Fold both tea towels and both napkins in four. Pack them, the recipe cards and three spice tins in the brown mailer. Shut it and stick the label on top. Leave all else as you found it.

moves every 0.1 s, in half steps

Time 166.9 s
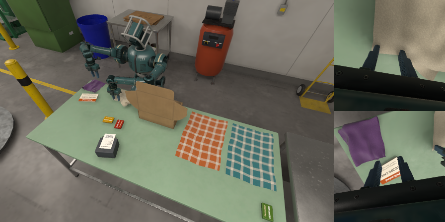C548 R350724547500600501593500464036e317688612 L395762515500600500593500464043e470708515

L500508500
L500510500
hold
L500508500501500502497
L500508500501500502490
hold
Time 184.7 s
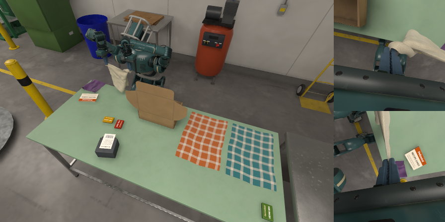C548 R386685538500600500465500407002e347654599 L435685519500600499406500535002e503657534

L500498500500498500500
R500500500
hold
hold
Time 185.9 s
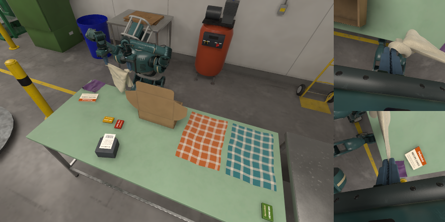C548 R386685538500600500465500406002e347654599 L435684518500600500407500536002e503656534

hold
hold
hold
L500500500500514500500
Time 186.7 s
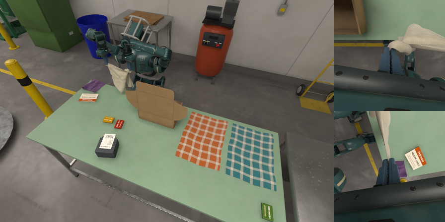C548 R386685538500600500465500406002e347654599 L435684519500600499419500559002e503658532

L502500499502538499500
L500500500500538500500e501498502
L500500500500538500500e502494506
L500500500499538498500
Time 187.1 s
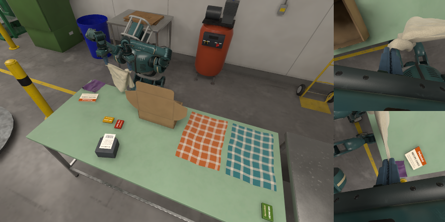C548 R386685538500600500465500406002e347654599 L435684518500600500438500579002e503658532

L500500500500536500500
L500500500500536500500e501504496
L502500499502538499500e501498504
L500500500502538499500e501494508
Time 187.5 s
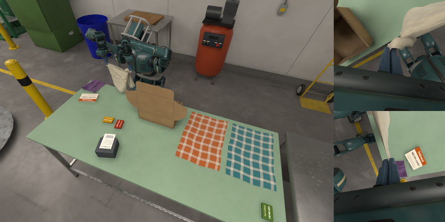C548 R386685538500600500465500406002e347654599 L435684518500600500461500592002e503658532

L500500500500538500500
L500500500500538500500
L502500499500536500500e501504496
L500500500500536500500e501496502
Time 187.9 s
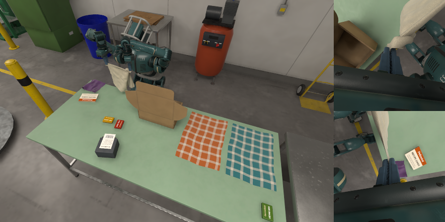C548 R386685538500600500465500406002e347654599 L435684518500600500487500599002e503659531

L501500502500538500500e503492508
R500500500500502500500 L501500502500538500500
L500500500500536500500
L499500498502538499500e498504494
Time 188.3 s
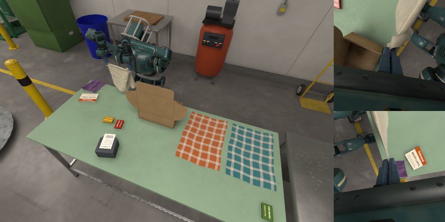C548 R386685538500600500464500407002e347654599 L435684518500600500514500599002e503659532

L499500498502538499500e499498503
L500500500500536500500e500494506
L501500502500536500500
L501500502500538500500
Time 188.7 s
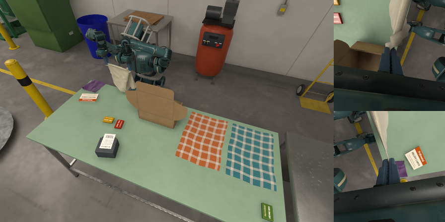C548 R386685538500600500464500407002e347654599 L435684519500600500540500592002e503658532

L500500500500538500500e499504496
L502500499499538498500e501496504
L500500500500538500500e501490508
L500500500500536500500
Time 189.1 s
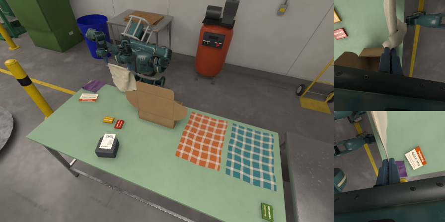C548 R386685538500600500464500407002e347654599 L435685518500600500564500577002e503658532

L500500500500536500500
L500500500500538500500e498506494
L500500500502538499500e501498502
L500500500502538499500e501492508
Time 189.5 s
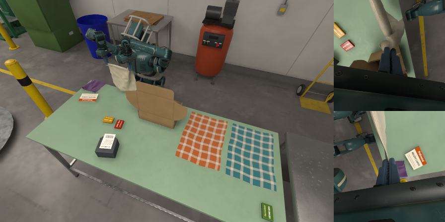C548 R386685538500600500464500407002e347654599 L435684518500600500582500557002e503659532

L500500500500536500500
L500500500500536500500
L500500500500538500500
L502500499500538500500e501498502
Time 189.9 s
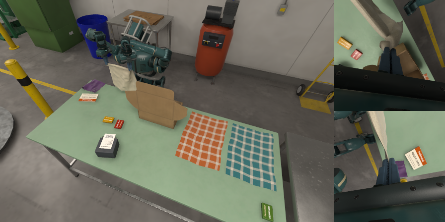C548 R386685538500600500464500407002e347654599 L435685519500600500594500533002e503659531

L502500499500538500500e503490509
L500498500500538500500
L500500500500534500500
L500500500500522500500
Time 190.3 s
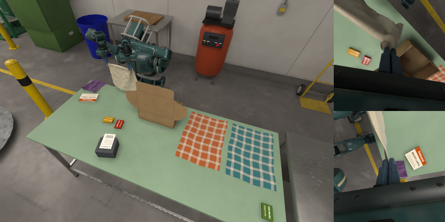C548 R386685538500600500464500407002e347654599 L436684518500600500600500509002e503659532

hold
L500500500
hold
hold
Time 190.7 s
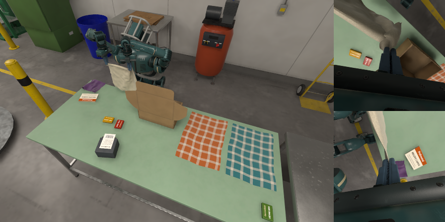C548 R386685538500600500464500407002e347654599 L435684518500600500600500507002e503659531

hold
hold
hold
hold
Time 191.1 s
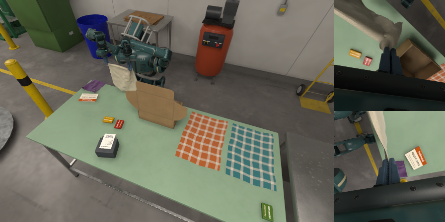C548 R386685538500600500464500407002e347654599 L435684518500600500600500508002e503659531

L500500500499508498500
L500500500499518498500e499498503
L500500500500528500500e502494506
L500500500500534500500e503490509
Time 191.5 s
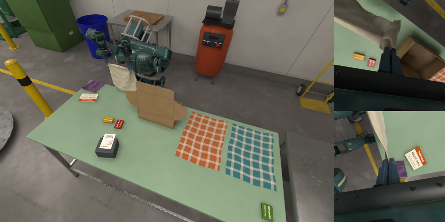C548 R386685538500600500464500407002e347654599 L435684518500600500600500493002e503659532

L502500499502536499500
L500500500502536499500
L500500500500538500500e501506496
L500500500500538500500e501496504
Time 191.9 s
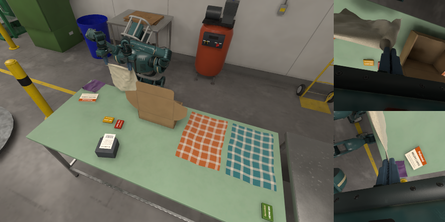C548 R386685538500600500464500407002e347654599 L436685518500600500594500467002e503659531

L500500500500536500500e503492508
L500500500500536500500
L500500500500538500500
L500500500500538500500e498506494
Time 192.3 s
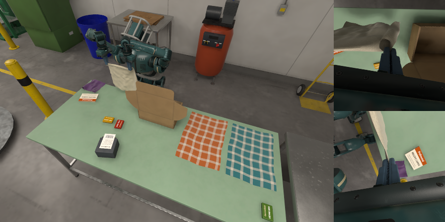C548 R386685538500600500464500407002e347654599 L435684519500600500582500443002e503659531

L502500499502536499500
L502500499500536500500
L501500497500536500500
L500500500499536498500
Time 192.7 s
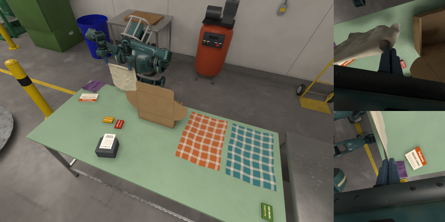C548 R386685538500600500464500407002e347654599 L435684518500600500565500424002e503661530

L500500500499534498500e497502497
L502500499499532498500
L502500499500524500500
L502500499500516500500
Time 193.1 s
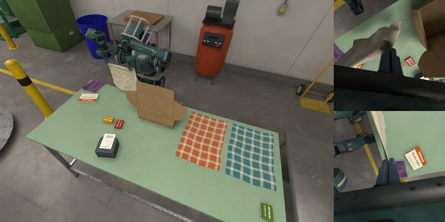C548 R386685538500600499464500407002e347654599 L435684518500600500548500412002e502661529

L502500499502508499500
hold
L502500499499500498500
hold
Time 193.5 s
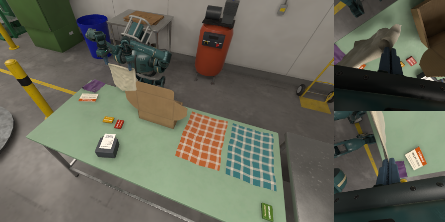C548 R386685538500600499464500407002e347654599 L435684518500600500546500411002e502662528

hold
hold
hold
hold
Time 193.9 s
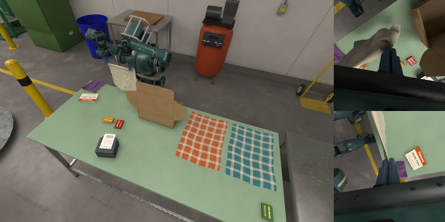C548 R386685538500600499464500407002e347654599 L435684518500600500546500411002e502662529

hold
hold
hold
hold
R489500487497500503500 L493500487496498501500
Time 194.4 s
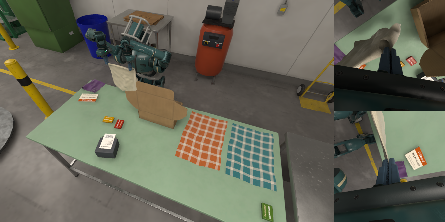C548 R386685538500600499464500407002e347654599 L435684518500600500546500411002e502662529

R480498473491500505500 L482500472491496503500
R471498455487500507500 L472500457487492505500e482496504
R466500444484500508500 L466500446484490508500e480494505
R464500439482500509500 L464498440480490509500
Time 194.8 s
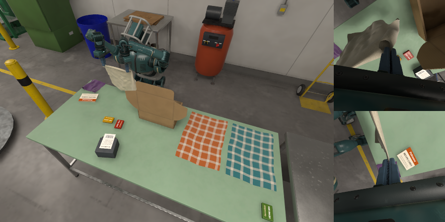C548 R381685529497600492464491407002e348654597 L430684511496600492549495413002e499661529

R465498438480500509500 L464498439480490509500
R465498438480500509500 L466500440480490509500
R467498437480500509500 L466500440480490509500
R469498435479500507500 L467498437480490509500e479500501
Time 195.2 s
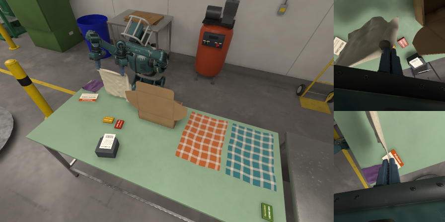C548 R375685517491597478465477409002e349656593 L423684498491597478555486418002e494662528

R469498435479500507500 L469498435480492509500e479500501
R468500428477500508500 L468500428479492512500e480504498
R468500422476500511500 L466504423479492514500e479510495
R470504420476500511500 L467504418477492514500e478512493
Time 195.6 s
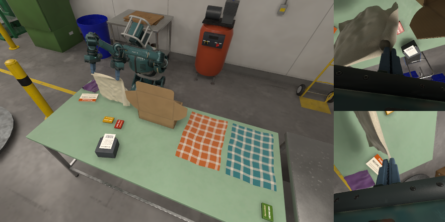C548 R368685502485592464467461414002e350658589 L417684484486592464561480424002e489663528

R470506421477500508500 L468506422477492512500e482514491
R474510433477500508500 L472510433477492512500e490514491
R481512445477500508500 L479514446479494514500e501512491
R490522472483500506500 L489522470486494509500
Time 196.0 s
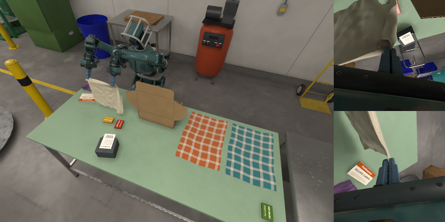C548 R363687488480585450470447421002e351660585 L412686470481584450567474430002e487666526

R499534496 L500532494493496505500
R504548518500500500500 L506546517500498500500
R511556530508500497500 L513556530506500498500
R514554540513500495500 L516556539511502496500
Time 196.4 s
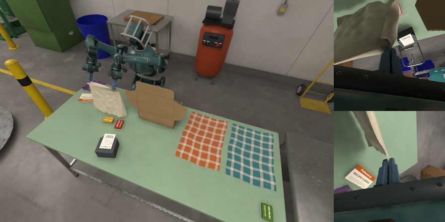C548 R364696490480583449470445422002e346662587 L413695472481583448568473432002e492668524

R517550543515500495500 L519550542514504493500
R519544548515500495500e486498515 L519542548516504490500e520502497
R519542553517500494500e487496517 L520540552516504490500e520500497
R519540555517500494500 L521540554516504490500e520504497
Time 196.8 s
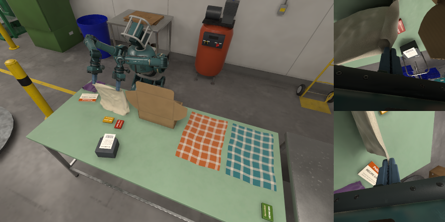C548 R367705500483589458469454417002e343662591 L416705481484589457565477428002e496669523

R521542554517500494500 L523542553516504492500e520508495
R520542552517500494500 L522542552516504492500e520510495
R519542553514500493500 L522542550514506493500e518510496
R517544549515500495500 L519544548512508492500
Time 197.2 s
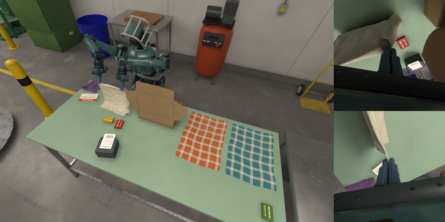C548 R371714511487594468467465412002e340663594 L420713492487594468561482423002e501671522

R517546547513500495500 L518546547512508492500
R516546545513500495500 L520544546512508492500
R517546547513502495500 L520546546513508493500
R517546547513500495500 L518546545511508494500
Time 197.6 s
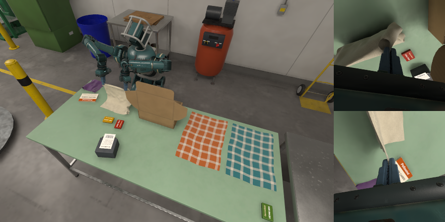C548 R375723520490597476466474410002e337665595 L424723502490597476556485418002e504674520

R516548545511500496500 L517546543511508494500e511510494
R515548543511500496500 L518546545510508492500
R515546543511500496500 L520546544512508492500
R515548543513500495500 L520550544512510492500
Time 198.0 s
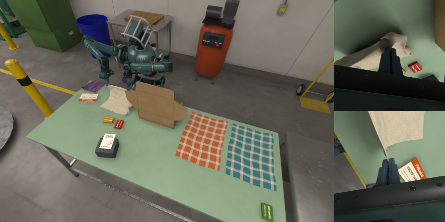C548 R379733530493598484465483408002e334667596 L428732511494599484550489414002e506677519

R515548543513500495500 L519548542511510494500
R515548543511500496500 L518548540509508495500
R515548542509500497500 L518548540509506495500e504514494
R512548540508500497500 L518548540509508495500e502514495
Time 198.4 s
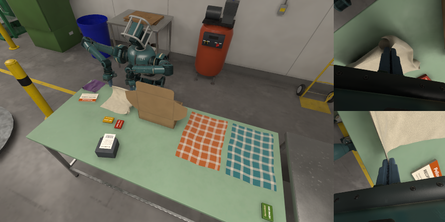C548 R382743539497600492465491407002e332670596 L431742520496600491545494411002e507681517

R512548540508500497500 L518548540507508495500e502514495
R515550542508502499500 L518550538507508495500e500518494
R514550540508502499500 L518550538507508495500
R511546537506500500500 L516546535507506495500
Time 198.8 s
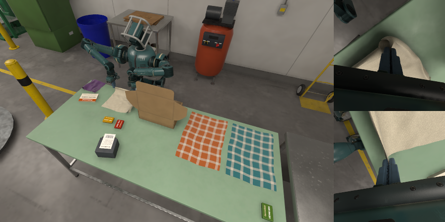C548 R385753547498600497464496407002e331673595 L434753528498600497540498408002e507685516

R509540533506500498500e499506492 L515542531505506496500
R507532525 L513534525
R504524518504500501500 L510524518503504497500
R501514510
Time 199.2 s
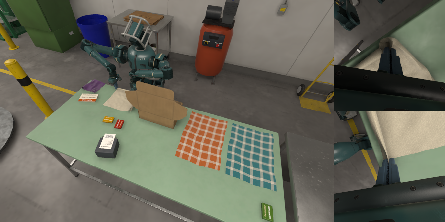C548 R387760553500600500464500407002e331674593 L436759534500600500537500407002e507688515

L503506501
hold
hold
R497496499500500500522 L502498499500500500522
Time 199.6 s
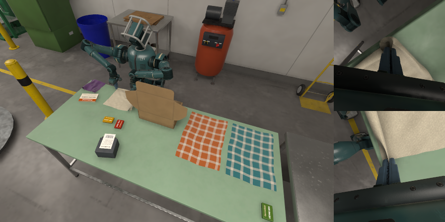C548 R387761553500600501464500407002e331675593 L436760534500600500536500407004e507688514

R497492499 L502494499
hold
hold
L499500498
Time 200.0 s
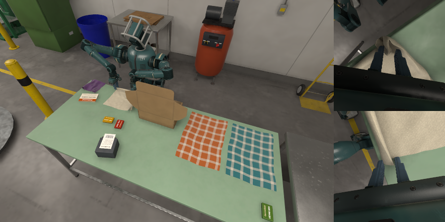C548 R387760553500600501464500407024e331674593 L437759534500600500536500407024e507688515

hold
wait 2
R503474497500498500512 L500474500500500500512
R505450496500498500520 L500448500500498500520
R503438497 L499436498498492501500e509466514
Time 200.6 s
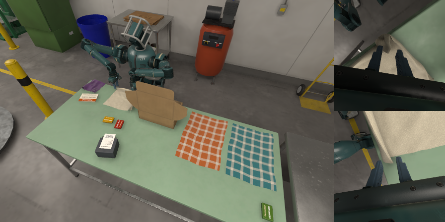C548 R388755553500600500465500406035e331673595 L437754534500600500537500407035e508686515

R501444497 L501442497499484498500e507466514
R498450494 L501452496499472498500e507472513
R498458494 L502460493500466500500e507478513
R495464491 L503466490500462500500
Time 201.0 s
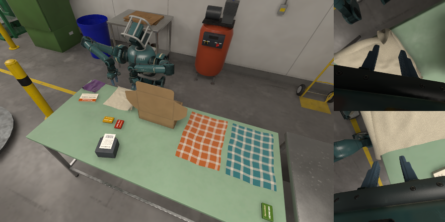C548 R387744552500600500465500406044e331669598 L437743533500600500552500415044e510680518

R493468492 L504468488500462500500
R490470491497500499500 L504472486500462500500
R490472489 L503474484500464500500
R489476487500500500500 L504476482500464500500
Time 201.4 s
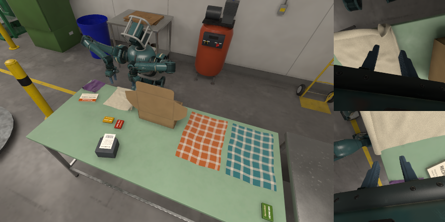C548 R386738550500600499465499406044e331669601 L438737531500600500573500432044e512677520

R489478487 L505478479500462500500e508482512
R489480487 L505482479500462500500
R487480488 L503482480500462500500
R486484486 L505484479499462498500
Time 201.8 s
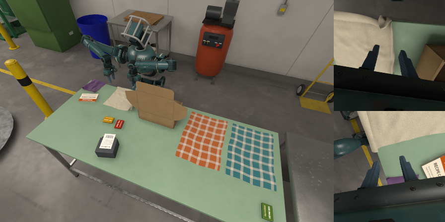C548 R383733547500600500465500406044e331668601 L439733526500600500589500454044e513674522

R489486487 L505486479499464498500
R489488487 L503488480500464500500
R489488487 L503490480500462500500e505490507
R489490487 L503492480498462501500e503488508
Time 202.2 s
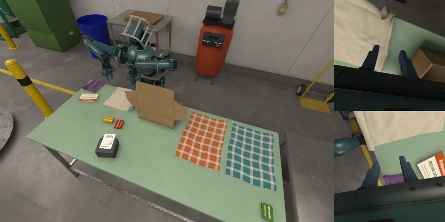C548 R381730544500600500465500406044e331668601 L440730522500600501598500480044e514673523

R491492486 L502494482498462501500e503490508
R491496486 L502494482500464500500e502492506
R492496488 L501496485500464500500
R492496488 L501494485500462500500
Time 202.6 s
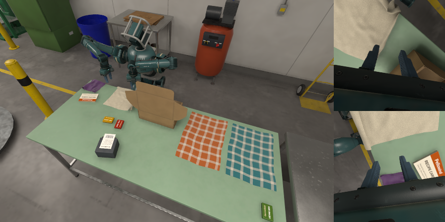C548 R379729541500600500465500406044e331668600 L440729519500600500600500506044e515671524

R494496489 L501496485500462500500
R494496489 L501496485500462500500
R492494488 L502496487499464498500
R492496488 L499496485499464498500e496488508
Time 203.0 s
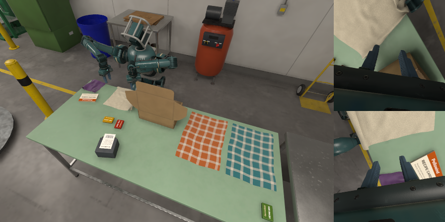C548 R377728539500600500465500407044e332668599 L440728515500600500594500533044e515670525

R492496488 L499498485500464500500e496488508
R492496488 L501498485498462501500e498490507
R492496488 L501496485498462501500e499492504
R494498489 L499496485500462500500e497494503
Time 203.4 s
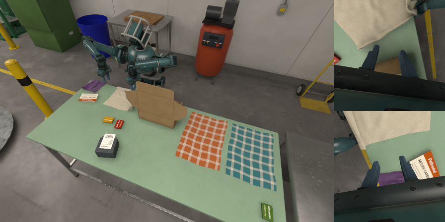C548 R376727537500600500465500406044e332669598 L441728512500600500582500557044e514668526

R494498489 L500498487500464500500e497494503
R493498487 L500498487500462500500e497494503
R492498488 L500498487500462500500e495492504
R492500488 L499498485500464500500
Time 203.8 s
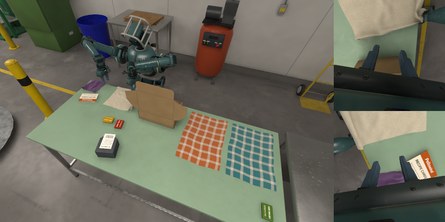C548 R374727534500600500464500407044e332669597 L440727510500600500563500577044e513667527

R494500489 L499500485500464500500
R494498489 L500500487500466500500
R495498491 L500500489500470500500
R495500493 L499498492500476500500
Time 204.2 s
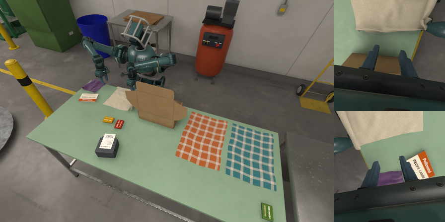C548 R373727532500600500465500406044e333669596 L440727507500600501543500590044e512666527

R498500494 L498500494500482500500
R499500496 L499500496
hold
hold
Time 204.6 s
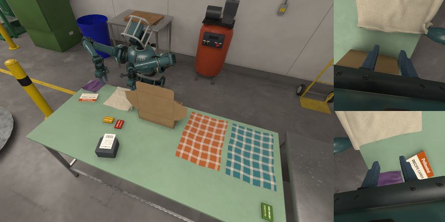C548 R373727531500600500465500407044e333669596 L440727506500600501536499593044e512666527

hold
R501504496500500500497 L497504499498492501504e498494505
R501508491 L494508496499482503500e498494505
R502512489 L492514494500474506500e501498502
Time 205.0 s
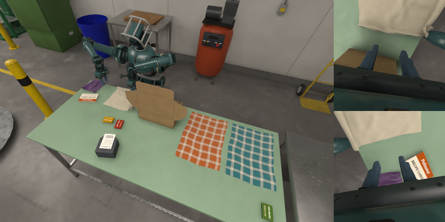C548 R373728530500600500464500407041e333670595 L439728505499600500528500596048e511665528

R502514487 L490516491501468508500
R503516484 L490518489499466509500
R502518482 L488518489499466509500
R502518482e508500487 L488518489501466508500
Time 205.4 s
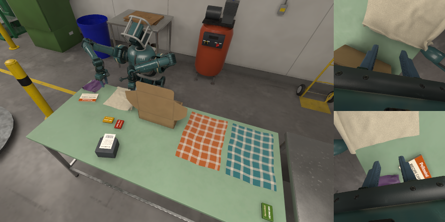C548 R373732527500600501465500406041e334671592 L437732503493600499504502600048e512666527

R500518483 L489516487501464508500
R500516483 L489516487498464507500
R500518481 L489518487498466507500
R502518480 L489518487499466509500
